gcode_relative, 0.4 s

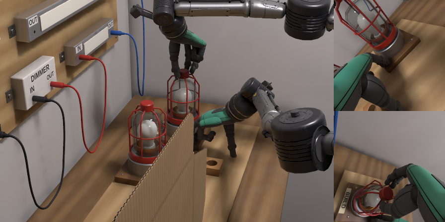R 614 -319 209, 0 0 -100, -32 -95 0, 38, tips 15 20 124, 24 73 126, 6 73 125, -10 42 58, -22 40 52. L 510 -249 36, 8 -2 -100, -96 27 -8, 96, tips 15 12 123, 23 -106 124, 6 -107 125, -10 -41 67, -21 -39 60. Base. Camera 247 929 736, 28 -85 -45, -95 -31 -1

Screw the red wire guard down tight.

T1 G91 G1 X-0.3 Y-0.4 Z3.7 A0.0 B-0.1 C8.0 S41.1
T1 M100 (thumb) 0.0 2.0 0.0
T1 M100 (ring) 0.1 -2.6 5.0
T1 M100 (little) 0.3 -0.2 5.8
